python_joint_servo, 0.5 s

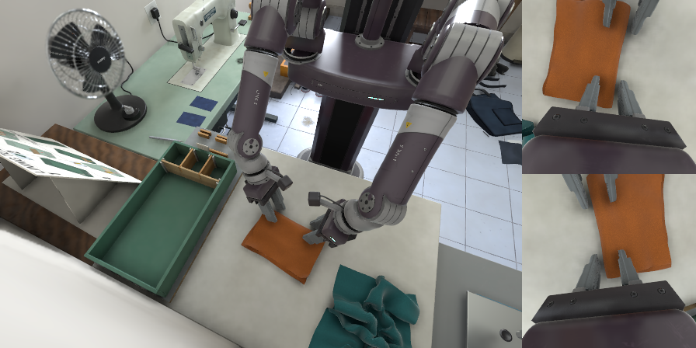R joints -1 28 56 56 -135 -35 -117, 542 -87 23, 20 41 -89, 98 -16 14, 35. L joints -8 45 32 59 -141 -42 -120, 559 22 23, 7 -44 -90, -98 12 -13, 35. Torso joints 702. Base. Camera 814 15 657, -49 -25 -84, -39 92 -4
right.servo_j([-0.023, 0.483, 0.983, 0.977, -2.362, -0.619, -2.047])
right.gripper.move(0.035)
left.servo_j([-0.141, 0.791, 0.563, 1.030, -2.458, -0.739, -2.092])
left.gripper.move(0.035)
torso.move(0.702)
base.move(0.000, 0.000, 0.000)

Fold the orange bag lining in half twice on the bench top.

right.servo_j([-0.023, 0.505, 0.982, 0.962, -2.354, -0.616, -2.055])
left.servo_j([-0.141, 0.811, 0.561, 1.015, -2.454, -0.735, -2.096])
